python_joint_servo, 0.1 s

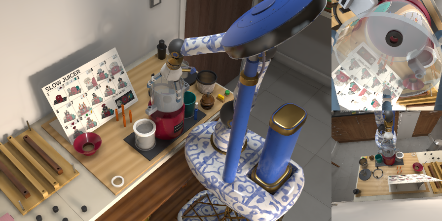R joints -37 -16 -16 128 -15 55 -82, 372 66 287, 26 -5 -97, -32 94 -13, 142, tips 0 -83 145, 71 41 146, -70 41 146. Torso joints 589. Base. Camera -516 971 1433, 49 -50 -72, -71 -71 0
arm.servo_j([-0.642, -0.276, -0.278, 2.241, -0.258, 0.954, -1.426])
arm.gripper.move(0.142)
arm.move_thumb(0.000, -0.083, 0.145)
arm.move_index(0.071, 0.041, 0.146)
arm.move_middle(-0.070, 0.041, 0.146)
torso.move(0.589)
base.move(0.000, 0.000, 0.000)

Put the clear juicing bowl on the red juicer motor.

arm.servo_j([-0.642, -0.269, -0.278, 2.239, -0.255, 0.951, -1.427])
arm.gripper.move(0.134)
arm.move_thumb(0.000, -0.065, 0.151)
arm.move_index(0.049, 0.028, 0.152)
arm.move_middle(-0.048, 0.027, 0.152)
